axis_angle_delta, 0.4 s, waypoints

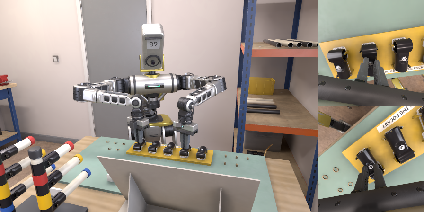R 391 -133 68, 0 0 -100, 77 64 0, 14. L 504 80 68, 0 0 -100, -76 -64 0, 14. Base. Camera 1484 -220 582, -94 17 -29, 18 98 -2

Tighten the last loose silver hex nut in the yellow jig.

right position: 0.0 0.0 3.9; rotation: -0.34 0.94 0.00 0.3; gripper: 5.0
left position: 0.0 0.0 3.9; rotation: -0.57 -0.82 0.10 0.1; gripper: 5.0
base: 0.0 0.0 0.0
